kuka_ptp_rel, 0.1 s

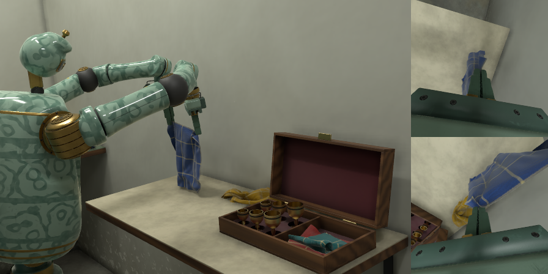R joints 117 15 -98 69 134 -108 116, 608 -82 238, 14 -1 -99, 47 88 5, 1. L joints 120 15 -98 69 137 -109 -1, 604 88 256, 13 1 -99, 99 3 13, 2. Torso joints 262. Base. Camera -373 -1504 586, 57 80 -21, 80 -59 -8

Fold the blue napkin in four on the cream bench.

R: PTP_REL {A1 0.40, A2 -0.16, A3 0.07, A4 -0.47, A5 0.57, A6 -0.51, A7 -0.05}
R: GRIP(0.0)
L: PTP_REL {A1 0.32, A2 -0.20, A3 0.07, A4 -0.48, A5 0.49, A6 -0.49, A7 -0.02}
L: GRIP(0.0)
